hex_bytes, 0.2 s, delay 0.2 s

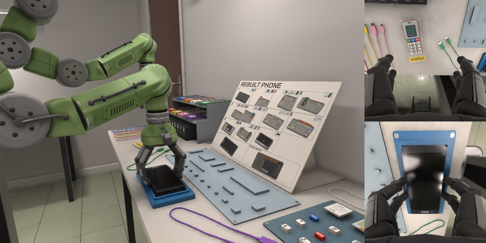R -71 270 614, 0 100 1, -92 0 -38, 73, tips 19 -46 147, 18 43 147, -18 43 147, -18 -46 147. L -145 130 997, 0 100 0, 36 0 -93, 126, tips 18 74 147, 18 -74 147, -18 -74 147, -18 74 147. Base. Camera 303, -1 19 98, 100 5 0

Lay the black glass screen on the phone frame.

8008008008008008006268007ED8008008168008008158008007EF7FB800800800800800800000800800800800800800800800800800800800800800800
